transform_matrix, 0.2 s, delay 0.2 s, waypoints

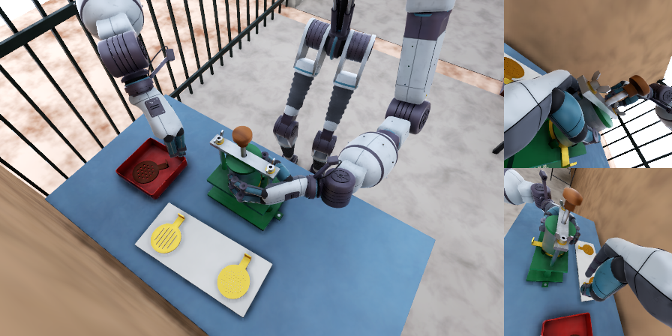R 659 -199 231, 0 0 -100, 53 85 -1, 8, tips 21 38 153, 23 78 155, 9 54 93. L 609 -16 190, -20 -98 0, -98 20 0, 81, tips 21 -5 153, 29 -106 154, 5 -107 154. Base. Camera 973 209 871, -46 -26 -85, -47 88 -1
right matrix: -0.850 0.527 -0.002 0.659 0.527 0.850 -0.005 -0.199 -0.001 -0.005 -1.000 0.231; gripper: 0.008; thumb: 0.021 0.038 0.153; index: 0.023 0.078 0.155; middle: 0.009 0.054 0.093
left matrix: 0.003 -0.979 -0.204 0.609 -0.001 0.204 -0.979 -0.016 1.000 0.003 0.000 0.190; gripper: 0.081; thumb: 0.021 -0.005 0.153; index: 0.029 -0.106 0.154; middle: 0.005 -0.107 0.154
base: 0.000 0.000 0.000

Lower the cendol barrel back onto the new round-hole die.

right thumb: 0.022 0.038 0.153; index: 0.023 0.078 0.154
left matrix: 0.011 -0.979 -0.204 0.607 0.004 0.204 -0.979 -0.014 1.000 0.010 0.006 0.182; gripper: 0.067; thumb: 0.028 -0.063 0.141; index: 0.030 -0.068 0.148; middle: 0.006 -0.088 0.151
